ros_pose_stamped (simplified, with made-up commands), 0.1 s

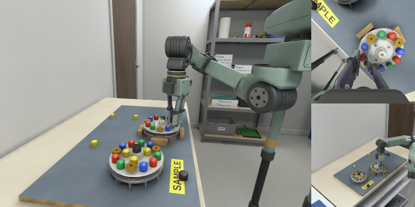R 549 39 95, 0 1 -100, 79 -61 0, 17. Base. Camera 542 596 315, 13 -95 -28, -99 -14 2
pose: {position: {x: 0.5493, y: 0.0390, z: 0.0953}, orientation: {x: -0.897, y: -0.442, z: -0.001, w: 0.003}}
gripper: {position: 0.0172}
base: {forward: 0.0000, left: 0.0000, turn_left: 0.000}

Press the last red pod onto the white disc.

pose: {position: {x: 0.5502, y: 0.0387, z: 0.0893}, orientation: {x: -0.897, y: -0.442, z: 0.000, w: 0.001}}
gripper: {position: 0.0002}
base: {forward: 0.0000, left: 0.0001, turn_left: 0.000}
